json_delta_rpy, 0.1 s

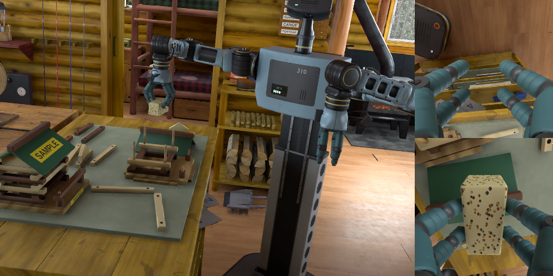R 365 -422 205, 1 -1 -100, 26 -96 1, 40, tips 19 -28 130, 19 28 130, -19 28 131, -19 -28 131. L 505 287 236, 0 0 -100, 93 37 0, 32, tips 19 24 131, 19 -24 131, -19 -24 131, -19 24 131. Base. Camera 1554 584 629, -79 -51 -34, -57 82 8

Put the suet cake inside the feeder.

{"right": {"position": {"x": -3.0, "y": 17.5, "z": 2.9}, "grip": 0.23}}
